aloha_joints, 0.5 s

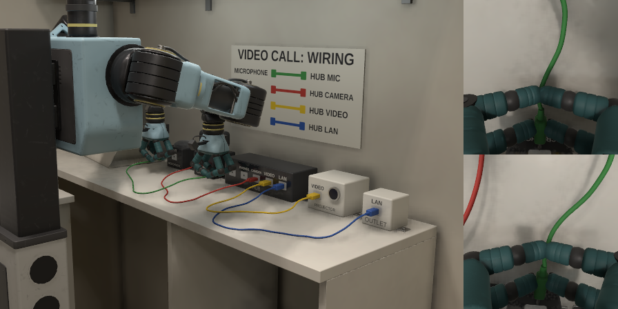R joints 74 -3 -88 65 75 -86 -30, 473 78 888, 0 0 -100, -13 99 0, 0, tips 19 0 108, 19 10 105, -19 11 108, -19 -10 108. L joints -59 128 27 94 110 -53 -63, 478 365 886, 0 0 -100, -3 100 0, 0, tips 19 5 108, 19 -6 108, -19 -11 107, -19 11 107. Torso joints 722. Base. Camera -564 -1172 1297, 65 73 -20, 75 -66 0
[-1.024, 2.240, 0.470, 1.641, 1.924, -0.926, -1.106, 0.00, 0.019, 0.005, 0.108, 0.019, -0.006, 0.108, -0.019, -0.011, 0.107, -0.019, 0.011, 0.107, 1.296, -0.047, -1.530, 1.137, 1.301, -1.499, -0.518, 0.00, 0.019, 0.000, 0.108, 0.019, 0.010, 0.105, -0.019, 0.011, 0.108, -0.019, -0.010, 0.108, 0.722, 0.000, 0.000, 0.000]

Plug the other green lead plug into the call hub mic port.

[-1.082, 2.278, 0.513, 1.550, 1.969, -0.939, -1.164, 0.00, 0.019, -0.008, 0.096, 0.019, 0.012, 0.089, -0.019, 0.008, 0.090, -0.019, -0.008, 0.090, 1.300, -0.089, -1.522, 1.023, 1.305, -1.489, -0.581, 0.00, 0.019, 0.010, 0.097, 0.019, -0.004, 0.092, -0.019, -0.010, 0.089, -0.019, 0.009, 0.089, 0.722, 0.000, 0.000, 0.000]
